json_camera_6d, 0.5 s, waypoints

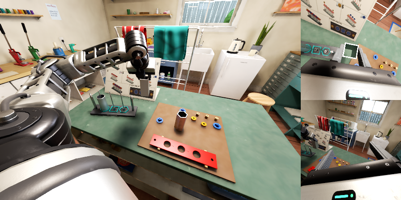R 354 -44 59, -1 -55 83, 91 -34 -22, 110. L -29 -113 505, 7 24 97, 100 5 -8, 41. Base. Head 41 38. Camera 459, 0 -79 -61
{"right": {"position": [0.354, -0.044, 0.059], "rotation": [-0.405, -0.759, -0.510, 0.914, -0.343, -0.215], "gripper": 0.110}, "left": {"position": [-0.029, -0.113, 0.505], "rotation": [0.073, -0.969, 0.236, 0.995, 0.055, -0.081], "gripper": 0.041}, "base": [0.000, 0.000, 0.000], "head": [0.719, 0.656]}

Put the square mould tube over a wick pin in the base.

{"right": {"position": [0.354, -0.043, 0.059], "rotation": [-0.405, -0.759, -0.509, 0.914, -0.343, -0.216], "gripper": 0.110}, "left": {"position": [-0.214, -0.150, 0.484], "rotation": [0.061, -0.971, 0.233, 0.997, 0.051, -0.051], "gripper": 0.001}, "base": [0.000, 0.000, 0.000], "head": [0.717, 0.656]}
